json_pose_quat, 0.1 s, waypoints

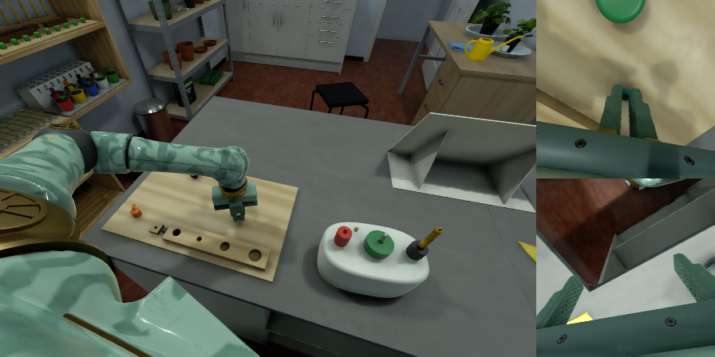R 305 -290 189, 0 0 -100, 0 100 0, 110. L 395 327 34, 0 0 -100, 69 -72 0, 10. Base. Head 35 47. Camera 141 45 598, 56 39 -74, 57 -82 0
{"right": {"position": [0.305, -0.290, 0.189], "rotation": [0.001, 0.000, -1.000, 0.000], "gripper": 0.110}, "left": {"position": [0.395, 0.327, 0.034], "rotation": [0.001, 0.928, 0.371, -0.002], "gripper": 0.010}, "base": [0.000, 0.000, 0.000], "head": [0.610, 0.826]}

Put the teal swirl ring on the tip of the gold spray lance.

{"left": {"position": [0.399, 0.314, 0.054], "rotation": [0.002, 0.931, 0.364, -0.003], "gripper": 0.000}, "base": [0.000, -0.001, 0.000], "head": [0.616, 0.815]}
